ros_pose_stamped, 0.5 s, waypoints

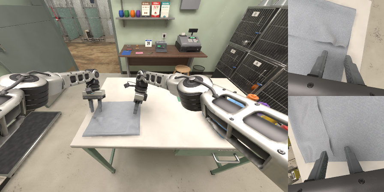R 489 51 877, -37 25 -90, 93 0 -38, 37. L 490 287 877, -50 -1 -87, 0 100 -1, 37. Base. Head 0 43. Camera 123 0 1334, 73 0 -68, 0 -100 0
right_pose: {position: {x: 0.4894, y: 0.0512, z: 0.8773}, orientation: {x: -0.704, y: -0.672, z: 0.049, w: 0.223}}
right_gripper: {position: 0.0369}
left_pose: {position: {x: 0.4896, y: 0.2872, z: 0.8768}, orientation: {x: 0.000, y: -0.966, z: 0.005, w: 0.258}}
left_gripper: {position: 0.0368}
base: {forward: 0.0000, left: 0.0000, turn_left: 0.000}
head: {pan: -0.001, tilt: 0.749}

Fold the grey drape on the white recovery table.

right_pose: {position: {x: 0.5262, y: 0.0391, z: 0.8875}, orientation: {x: -0.826, y: -0.540, z: -0.059, w: 0.148}}
left_pose: {position: {x: 0.5216, y: 0.2964, z: 0.8883}, orientation: {x: -0.195, y: -0.978, z: 0.032, w: 0.059}}
head: {pan: 0.000, tilt: 0.747}
